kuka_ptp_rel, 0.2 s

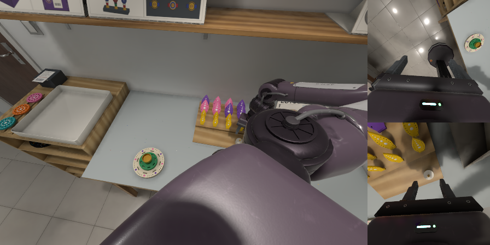R joints 79 124 -113 113 -58 -6 150, 157 -538 97, 0 0 -100, -96 -28 0, 56. L joints -19 138 34 112 -76 43 140, 427 278 422, 0 0 -100, 0 -100 0, 110. Torso joints 811. Base. Head -45 54. Camera 105 -53 713, 42 -42 -80, -71 -71 0

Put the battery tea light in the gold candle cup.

R: PTP_REL {A1 2.15, A2 -4.12, A3 -7.95, A4 -4.08, A5 6.11, A6 -1.12, A7 -0.69}
L: PTP_REL {A1 -0.36, A2 -0.26, A3 -0.06, A4 0.31, A5 0.38, A6 -0.52, A7 0.35}
SET_torso({t1 3.8})
